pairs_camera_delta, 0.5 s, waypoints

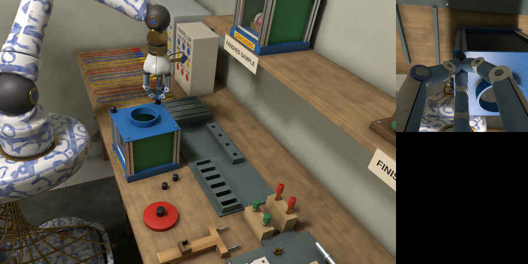R -131 -121 1084, -6 81 59, -3 59 -81, 1, tips 0 -8 146, 7 4 147, -8 4 146. Base. Camera 737, 7 -81 -59

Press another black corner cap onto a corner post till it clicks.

position x=+1 y=-17 z=-13 rotation rx=-0.2 ry=-0.3 rz=+0.4 grip=+28 thumb thumb_x=+0 thumb_y=-15 thumb_z=+0 index index_x=+14 index_y=+8 index_z=+0 middle middle_x=-13 middle_y=+8 middle_z=+0 | base forward=+0 left=+0 turn_left=+0.0
